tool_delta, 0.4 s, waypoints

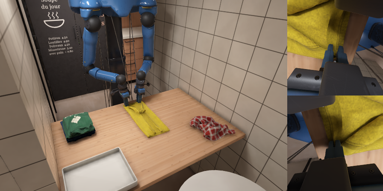R -130 812 1200, 13 99 0, 47 -6 -88, 4. L -32 812 1253, -8 99 -11, -48 6 87, 13. Base. Camera 829, 1 52 86, 100 -1 0

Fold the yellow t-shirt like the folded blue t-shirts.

R499504503501500500496 L500495503499500500487 B500500500
